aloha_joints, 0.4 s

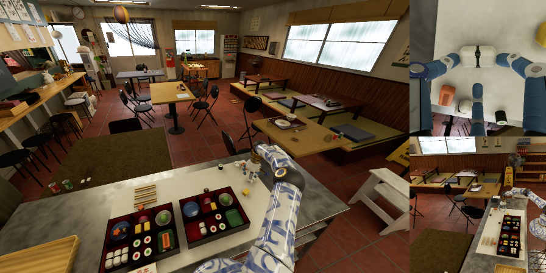R joints 56 74 47 54 -46 65 -98, 579 -368 841, 9 2 -100, 16 99 3, 57, tips 0 -37 147, 32 19 147, -31 17 146. Torso joints 553. Base. Camera 24 122 1597, 79 -27 -55, -32 -95 0
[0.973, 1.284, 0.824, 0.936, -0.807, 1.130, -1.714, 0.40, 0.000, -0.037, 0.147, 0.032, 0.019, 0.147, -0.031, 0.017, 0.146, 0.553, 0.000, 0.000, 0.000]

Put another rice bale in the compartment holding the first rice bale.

[0.973, 1.283, 0.824, 0.936, -0.807, 1.130, -1.714, 0.28, 0.000, -0.032, 0.146, 0.029, 0.016, 0.146, -0.028, 0.017, 0.146, 0.553, 0.000, 0.000, 0.000]
